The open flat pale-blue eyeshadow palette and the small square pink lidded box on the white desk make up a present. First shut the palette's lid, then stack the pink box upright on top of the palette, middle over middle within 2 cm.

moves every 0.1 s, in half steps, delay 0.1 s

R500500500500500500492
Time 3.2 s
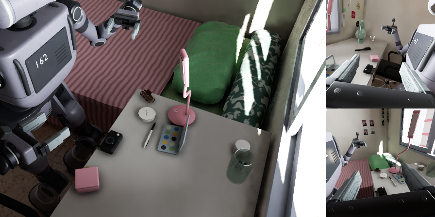C547 R432671392559508580580487442094e361724370 L466678512483507402402496517094e428727577

R509506507499504503500
R521516516502508508476
R539528526504516514500
R553540534504522519468
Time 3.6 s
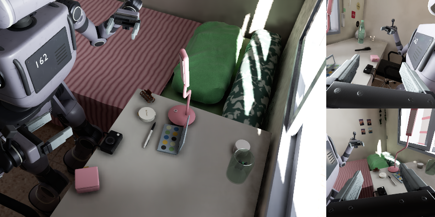C547 R437675396564511576577493437070e360725372 L466678512483507402402496517094e428727577

R560546539503526521500
R564548541504526523483
R566548540504526523500e510506506
R566550540503528524484e523506507
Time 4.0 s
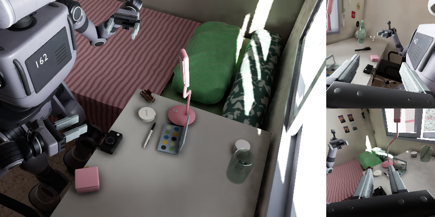C547 R450685404574520564564507423037e360726373 L466678512483507402402496517094e428727577

R566548540503528524500e533506509
R567548539504528523495e545508513
R566548538504528523500e557512522
R566546538504528523496e566514533
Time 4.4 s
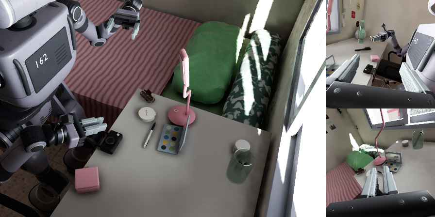C547 R463695412581531550547517414016e366728375 L466678512483507402402496517094e428727577

R566546538504528523500e571514542
R568548537503528524497e573512550
R568548537504528526500
R565546536505528525500
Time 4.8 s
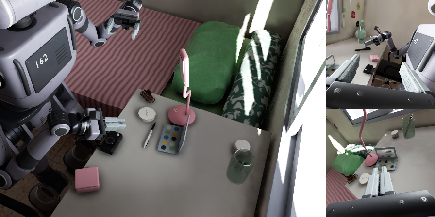C547 R479706421583546532522527406007e385731387 L466678512483507402402496517094e428727578

R565546536504528523500
R567546535503526524493
R564544534504526523500
R558540531502524520500e556478532
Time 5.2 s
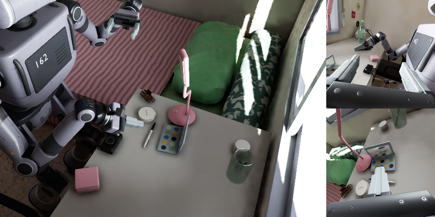C547 R492715428579558520501531405000e396730396 L466678512483507402402496517094e428727578

R545530525502518515500e545472506
R529520513502512511500e531474493
R515510505501508506500e517484493
R505504501
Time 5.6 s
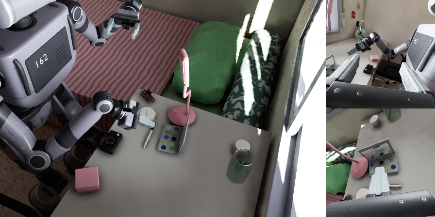C547 R501721432575565511485532406000e407725399 L466678512483507402402496517094e428727577

hold
hold
R514502496e509488488
R534502494e521472476
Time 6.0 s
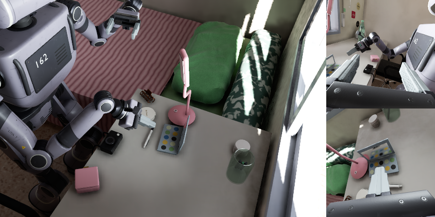C547 R501721433575565510485532406000e407724399 L466678512483507402402496517094e428727577

R558504489e536454467
R577504485e545440469
R590506480e549442492
R595506479
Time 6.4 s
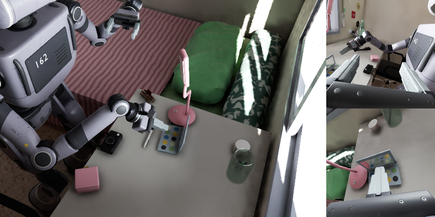C547 R518722429575566510485532406000e417712394 L466678512483507402402496517094e428727578

R593512485
R586516489
R572526497e540448537
R558532503e534452538
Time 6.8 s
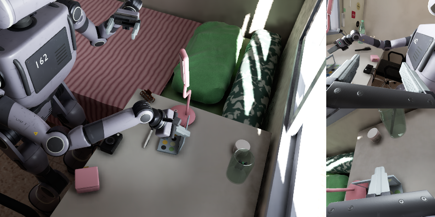C547 R537727426574566510485532406000e427701401 L466678512483507402402496517094e428727578

R538532505
R518526508
R491512508e495506487
R466502509e483524459
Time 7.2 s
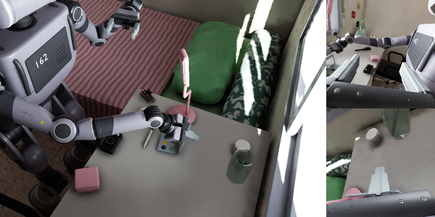C547 R541731427575566510485532406000e430697405 L466678513483507402402496517094e428727577

R452502510499500503500
R449500512500500507500
R446508511498500513500
R446516511498498517500
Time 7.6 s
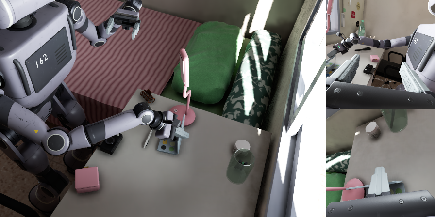C547 R530732429572569509484530406000e424703397 L466678513483507402402496517094e428727577

R448524510498498520500
R452530510498500520500
R461534509497500523500
R467538508497500523500
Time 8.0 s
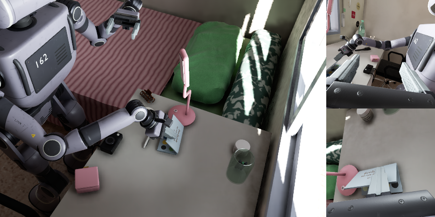C547 R520737431562578509480526406000e422705395 L466678512483507402402496517094e428727577

R476538507498500520500
R483536503498500517500
R489528502498500513500
R494520501499500510500
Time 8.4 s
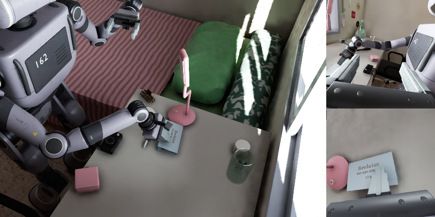C547 R515745432550586507476521405000e423705398 L466678512483507402402496517094e428727577

R498510501
R500504500
hold
hold
